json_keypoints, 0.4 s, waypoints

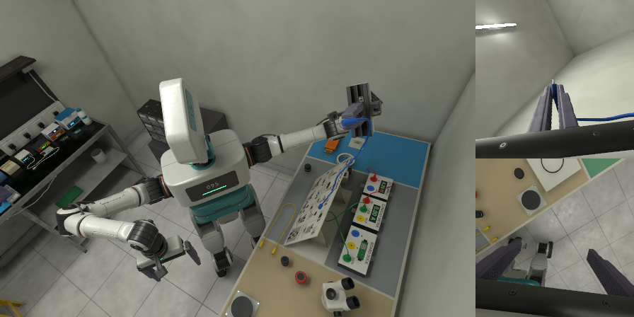R 394 -197 379, 0 0 -100, 0 -100 0, 128. L 441 335 827, 56 -67 50, 57 -13 -81, 11. Base. Camera 789 44 1229, -66 8 -74, 31 93 -18
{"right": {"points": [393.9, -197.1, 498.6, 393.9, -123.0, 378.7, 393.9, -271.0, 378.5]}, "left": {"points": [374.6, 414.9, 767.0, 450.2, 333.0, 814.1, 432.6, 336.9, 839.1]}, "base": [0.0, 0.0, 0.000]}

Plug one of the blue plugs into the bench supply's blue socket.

{"right": {"points": [394.2, -196.4, 498.2, 394.2, -122.4, 378.2, 394.2, -270.4, 378.2]}, "left": {"points": [284.4, 502.0, 802.2, 389.6, 450.6, 830.4, 384.5, 454.4, 849.3]}}
